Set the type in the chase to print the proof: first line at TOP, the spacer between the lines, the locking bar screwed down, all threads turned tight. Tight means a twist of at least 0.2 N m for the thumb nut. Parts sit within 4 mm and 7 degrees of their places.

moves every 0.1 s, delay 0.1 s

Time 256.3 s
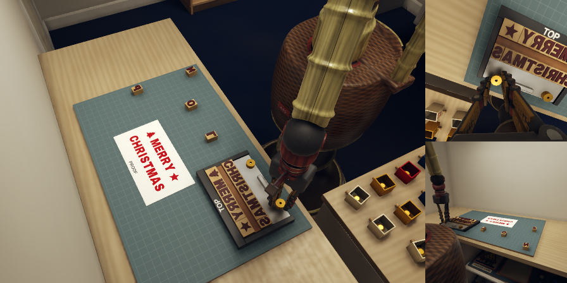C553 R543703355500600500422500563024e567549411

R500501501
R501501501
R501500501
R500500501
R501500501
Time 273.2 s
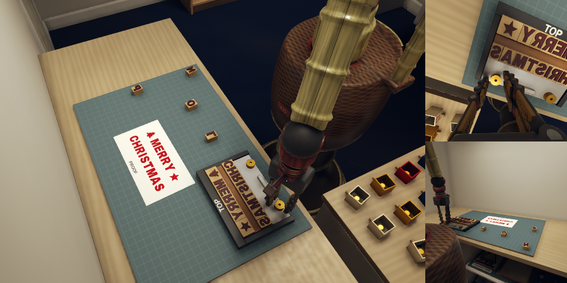C553 R543706355500600499423500564033e567550411

R501498501500500500500
hold
R500498502
hold
R500498502500500500495
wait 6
R500498502500512500500
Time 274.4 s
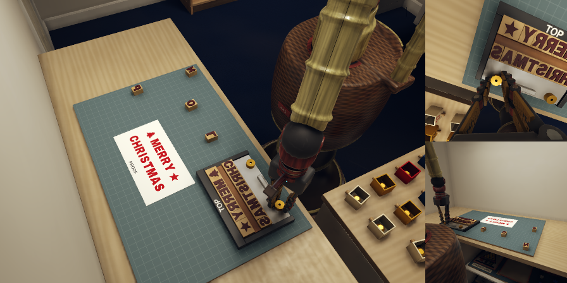C553 R543706355500600499423501564024e567551411

R500498502500525500500
R500498502500539500500
R500498502500550500500
R500498502500556500500
R500498502500557500500
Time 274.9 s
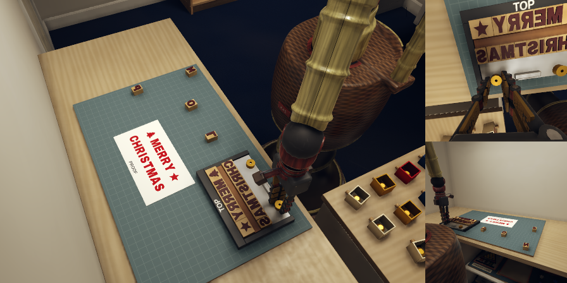C553 R543706355500600499474501597024e567550411

R500498503500557500500
R500498503500558500500
R500498503500558500500
R500498503500557499500
R500498503500557499500
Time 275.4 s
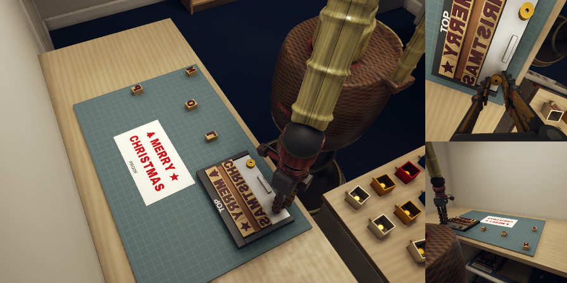C553 R543706355500600499570501572024e567550411

R500498503501557499500
R501498503501557500500
R501498503501557500500
R501498503500558500500
R501498503500558499500
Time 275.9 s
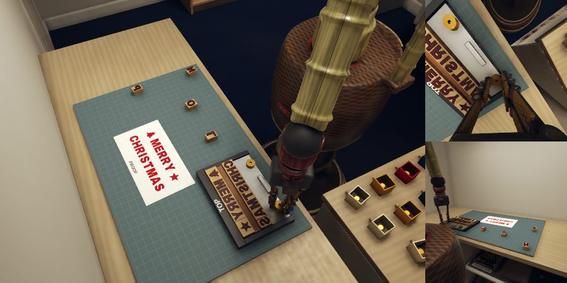C553 R543706355499600499597500478024e567550410

R501498503500557499500
R501498503500557499500
R501498503500557499500
R501499502500557499500
R501499502500558499500
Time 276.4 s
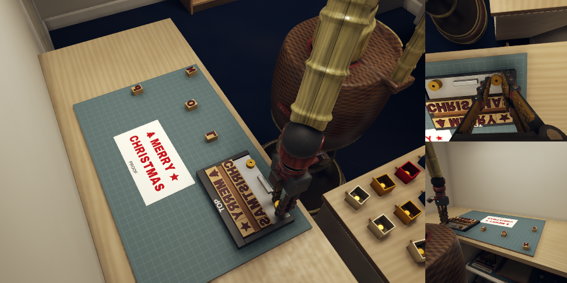C553 R543706355500600499531499405024e567550411

R501499502500558500500
R501499502500557500500
R501499502500556500500
R501499502500556499500
R501499502500556499500
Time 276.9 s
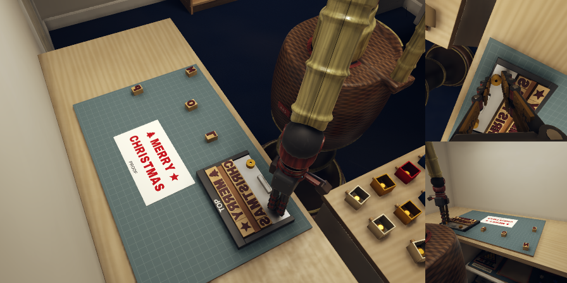C553 R543706355500600499434499425024e567551410

R501499502500556500500
R501499502500555500500
R500499502500545500500
R500499502500533499510
R500499502500518499500
